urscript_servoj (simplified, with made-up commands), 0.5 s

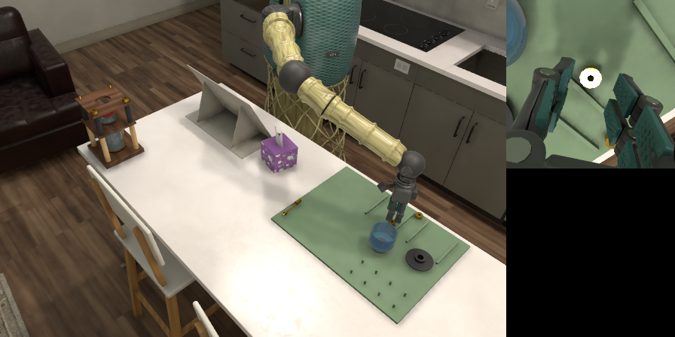R joints 96 13 62 61 108 70 -14, 937 -18 77, 0 0 -100, -85 53 0, 44. Torso joints 762. Base. Camera 1837 -771 1250, -72 18 -67, 24 97 1
servoj([1.6682, 0.2271, 1.0868, 1.0694, 1.8907, 1.2191, -0.2495])
rq_move(155)
set_torso([0.762])
set_base([0.000, 0.000, 0.0000])

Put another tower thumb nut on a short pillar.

servoj([1.6206, 0.2126, 1.0757, 1.0383, 1.8745, 1.1840, -0.2576])
set_base([0.000, 0.000, -0.0004])
